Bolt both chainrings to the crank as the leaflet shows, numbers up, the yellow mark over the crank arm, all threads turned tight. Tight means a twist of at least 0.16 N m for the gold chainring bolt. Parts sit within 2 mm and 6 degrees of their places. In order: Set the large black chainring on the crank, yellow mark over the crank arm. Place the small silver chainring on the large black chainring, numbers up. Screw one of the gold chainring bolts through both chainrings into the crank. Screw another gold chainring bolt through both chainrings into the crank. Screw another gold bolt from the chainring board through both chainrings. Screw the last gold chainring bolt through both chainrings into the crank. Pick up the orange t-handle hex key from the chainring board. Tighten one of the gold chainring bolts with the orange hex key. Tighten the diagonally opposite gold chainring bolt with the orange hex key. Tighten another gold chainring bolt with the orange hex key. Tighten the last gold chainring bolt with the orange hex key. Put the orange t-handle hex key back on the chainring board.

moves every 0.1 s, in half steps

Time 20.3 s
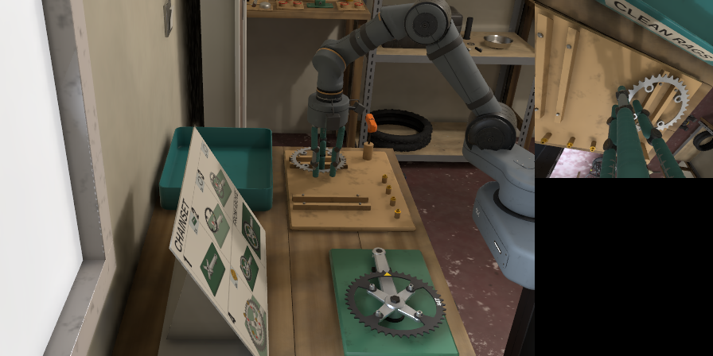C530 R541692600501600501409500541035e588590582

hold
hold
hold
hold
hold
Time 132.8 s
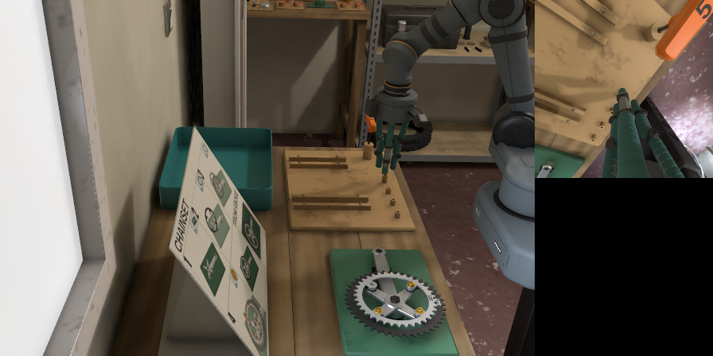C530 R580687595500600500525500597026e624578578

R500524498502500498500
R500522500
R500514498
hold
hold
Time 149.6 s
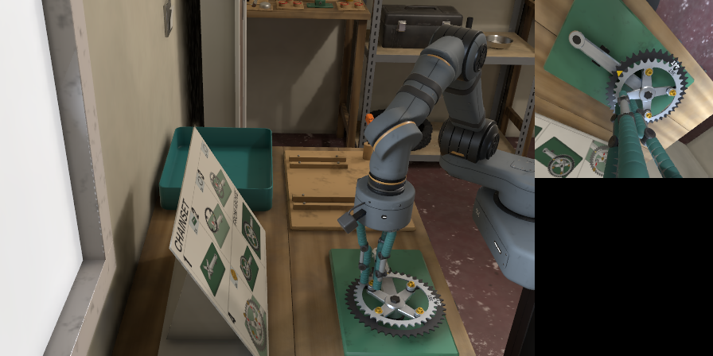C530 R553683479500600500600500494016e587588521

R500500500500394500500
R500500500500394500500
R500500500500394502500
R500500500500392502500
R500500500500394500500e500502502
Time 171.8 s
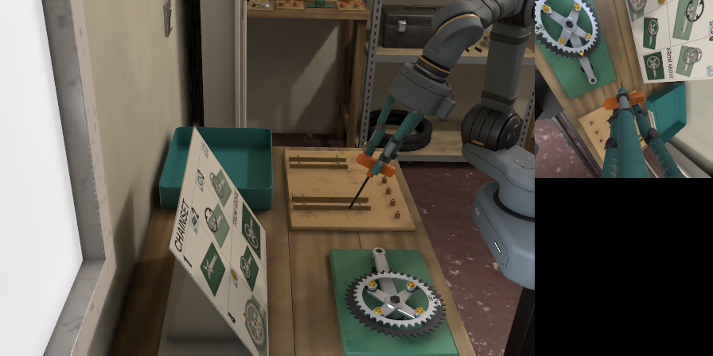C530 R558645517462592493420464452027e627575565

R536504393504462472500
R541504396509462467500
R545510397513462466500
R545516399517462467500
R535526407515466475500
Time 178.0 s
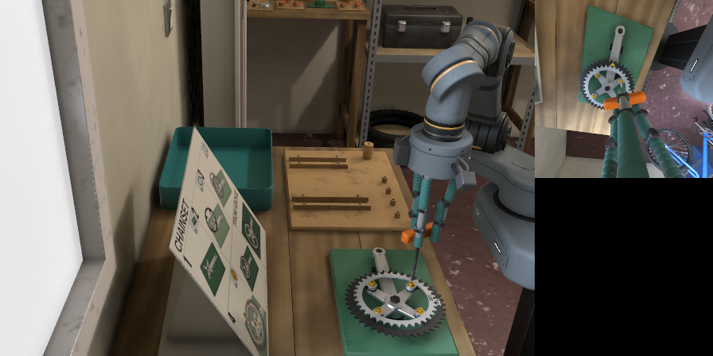C530 R572656478499600501553500585027e602588527

R491490492500474500500
R484496487500448500500
R479498484502424500500
R477498481502408500500
R477498481500400500500
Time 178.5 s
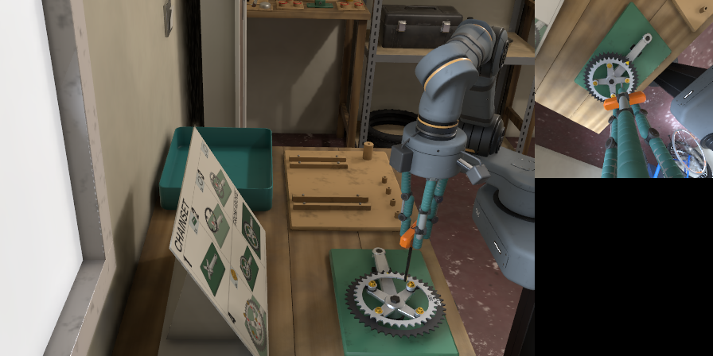C530 R568655474499600501501499600027e597587524

R479500484500398500500
R479498484500396500500
R479498484500396500500
R481500484500396500500
R480502486500396500500e483504482
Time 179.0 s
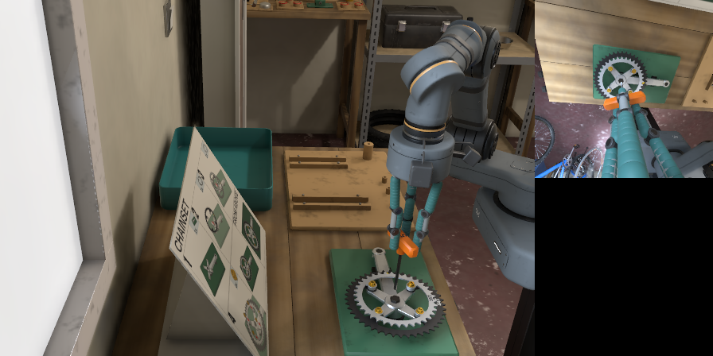C530 R562655469500600500418500557027e592586520

R480500486500396500500e483508482
R479500484500396502500
R479500482500396502500
R479502482502398502500
R477502483500404502500
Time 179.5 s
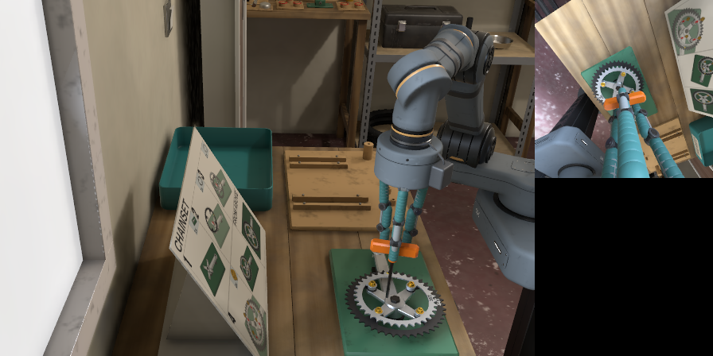C530 R557655465500600500407500463027e588587514

R477502483500414500500
R482502486500438500500
R488502489500460502500
R495500497500480502500
hold
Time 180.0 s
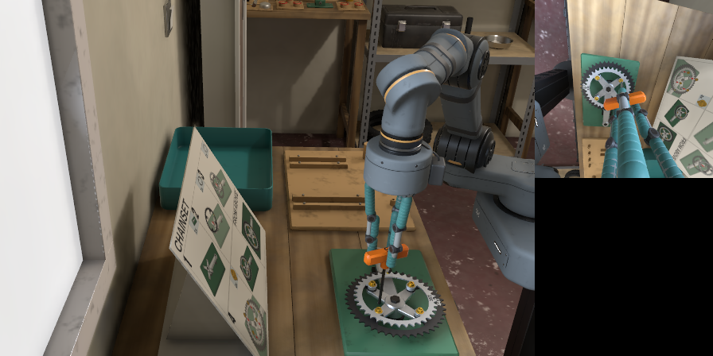C530 R553655462500600500437500422027e585588510

R500500500
hold
hold
hold
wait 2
R500500500500498500500
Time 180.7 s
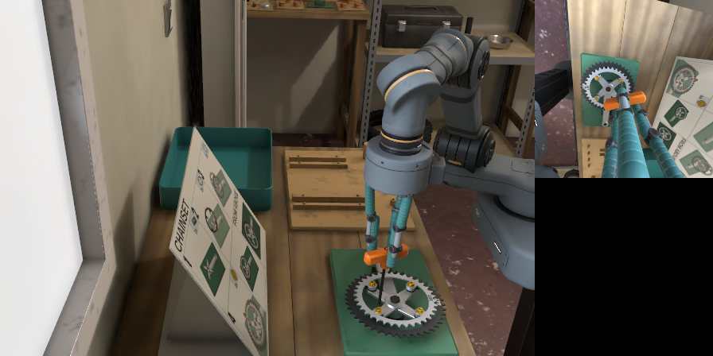C530 R553655462500600500437500422027e585588510

hold
R500504500500500498500
R500508500
R500510500
R502510500
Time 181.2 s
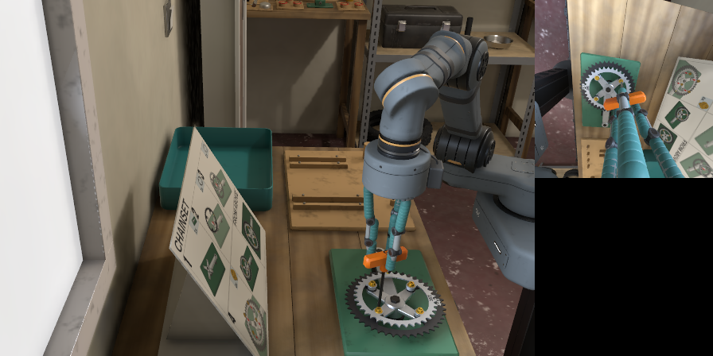C530 R553657462501600500438500422027e585588510

R502508500
R500506500
R500506500
R500506500
R500504500
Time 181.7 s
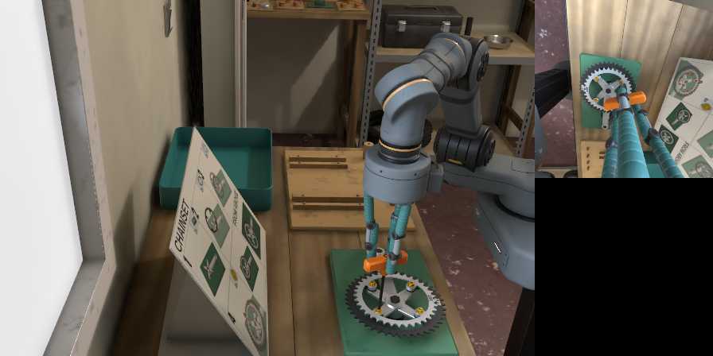C530 R553659462500600500438500422027e585589510

R500502500
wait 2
R502504500500528500500e500508500
R504504501500558498500
R504504501500578498500
R504504499500590498500
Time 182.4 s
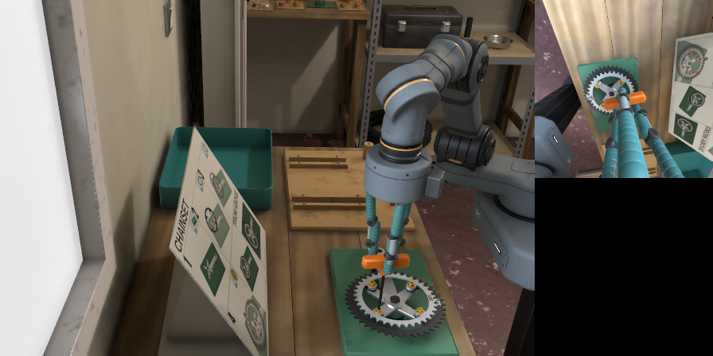C530 R553659462500600500414500449027e585590511

R504504499500598498500
R505504497500600498500e500512500
R505504497500598498500
R505504497500598500500
R503504496500600500500
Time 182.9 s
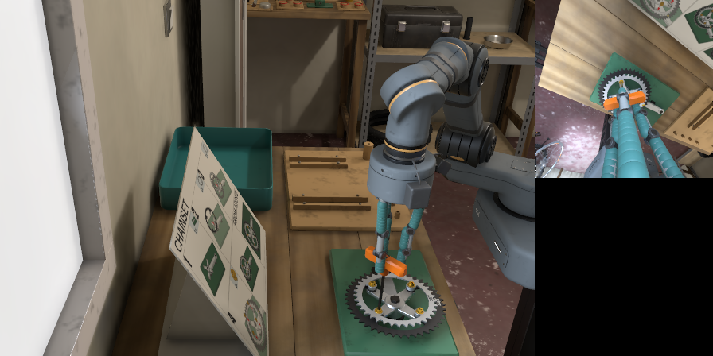C530 R554659461499600500407499538027e586591511

R503504496500598498500
R501504496500598498500e495516493
R501504496500600498500
R501504496500600500500
R499504496500598500500
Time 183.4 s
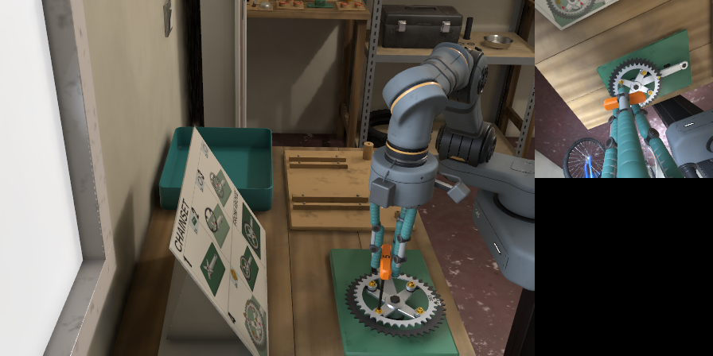C530 R555659460499600501474499597027e585594509

R498504498500590498500
R498504498500582498500
R498504500500578500500
R498504500500578500500
R498504500500580498500
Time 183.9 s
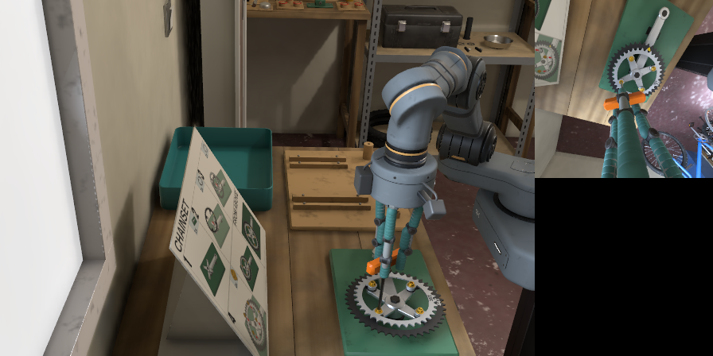C530 R554659459499600501548500588027e584596508

R498504500500578498500
R500500500500490500500
hold
hold
hold
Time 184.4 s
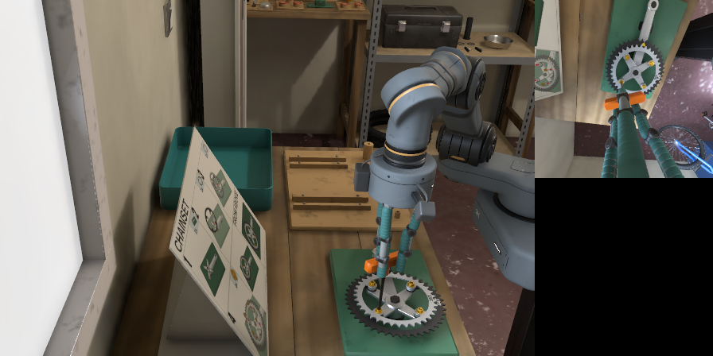C530 R554659459500600501557499582027e584596507

hold
R500490500
R500482500
R500482500
R502486500500496500500
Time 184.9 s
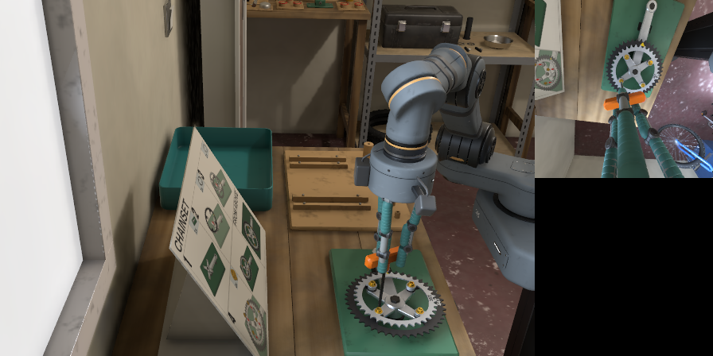C530 R554656459500600501557500582027e584595507

R506492499500474500500
R510496500500448500500
R516496501500424500500
R516496501500406500500
R516498501500398500500e509494506
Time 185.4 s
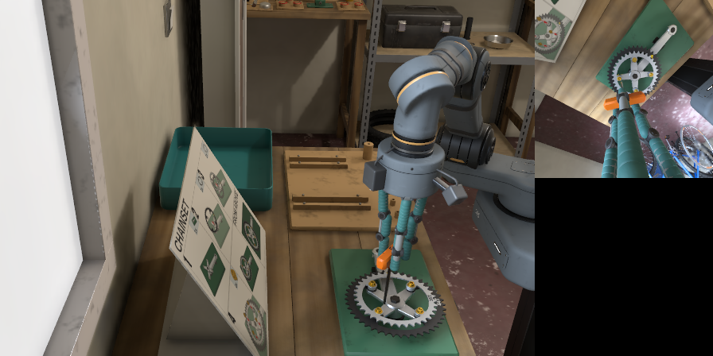C530 R557655459499600500505500600027e586592509

R516500501500396498500
R516498503500396498500
R514498503500396500500
R512500500500396500500
R514498501500396500500
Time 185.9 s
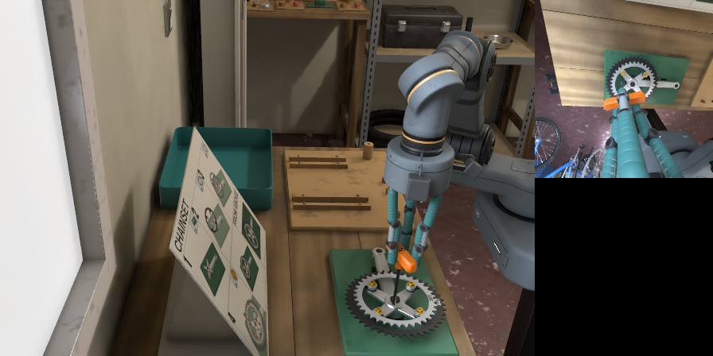C530 R561655460500600500419500559027e588589510

R514498501500396500500
R514500503500396500500
R514500503500394500500
R512500500500394500500
R514500501500396500500e505502503
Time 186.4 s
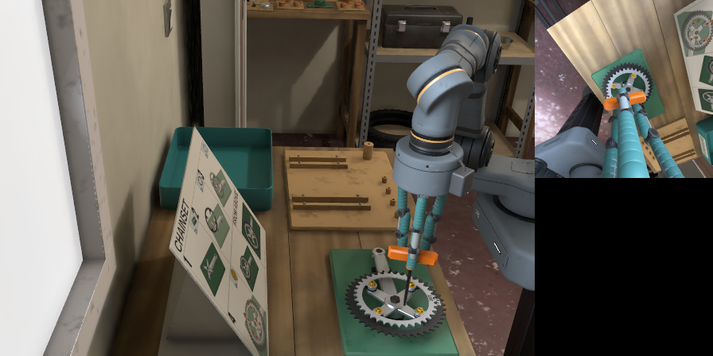C530 R564655460501600500407501464027e591586512

R514502501500396500500e506500501
R516502503500396500500e507494504
R516500501500396500500
R516500501500402500500
R514500503500414500500
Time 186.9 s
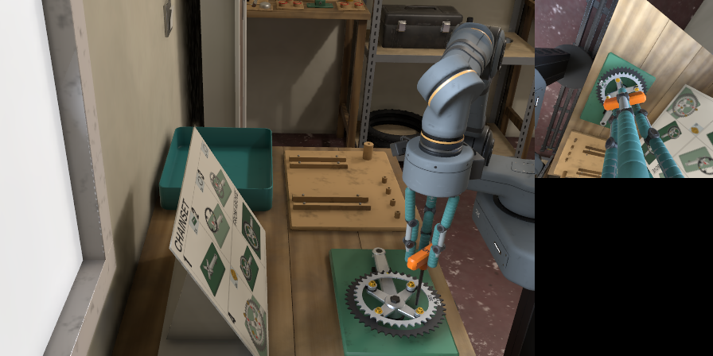C530 R569655461501600500476501403027e593584513

R512502502500436500500
R508502502500460500500
R504500499500480500500
hold
R500500500
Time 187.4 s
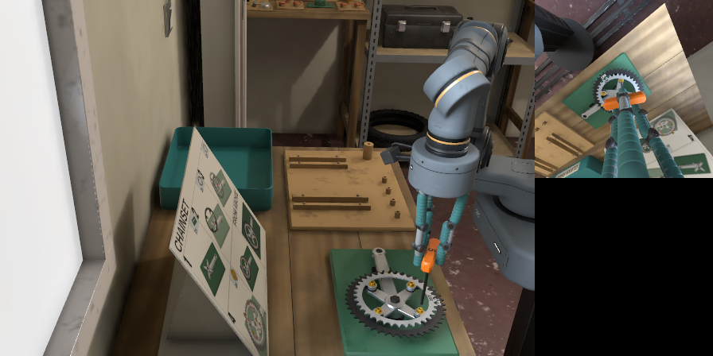C530 R570655461501600501511501401027e594583513

hold
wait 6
R500502500
R500506500
R500508500498498500500
R500508502
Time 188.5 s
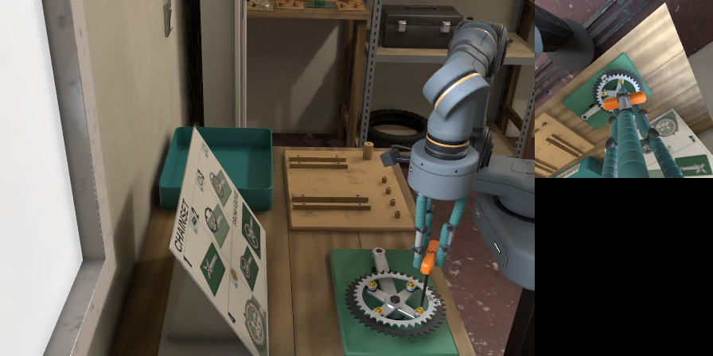C530 R570657461501600500511500401027e594584514

R500506502
R500506500
R500508500
R500508500
R500506500
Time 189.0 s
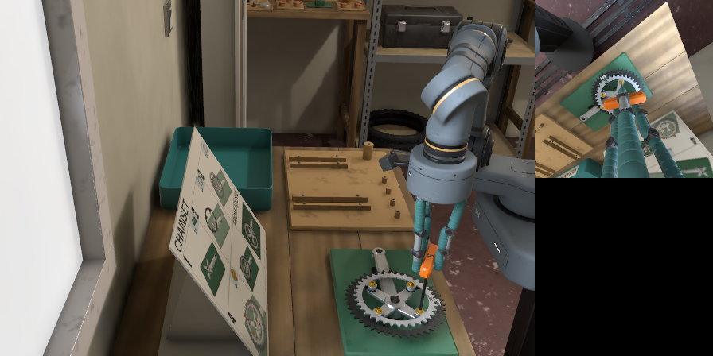C530 R570659461501600500511500401027e594584514

R500506500
hold
hold
R502502500500528500500
R502504502500558500500
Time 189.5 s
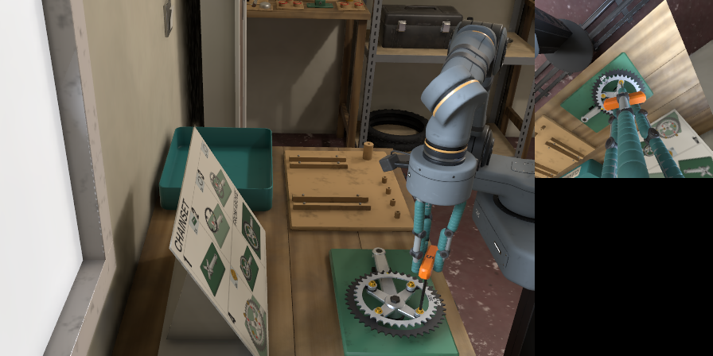C530 R570659461501600500503500400027e594584514

R504504503500578500500
R504504503500592498500
R504504501500598498500
R504504501500598498500
R504504501500598498500e504512503
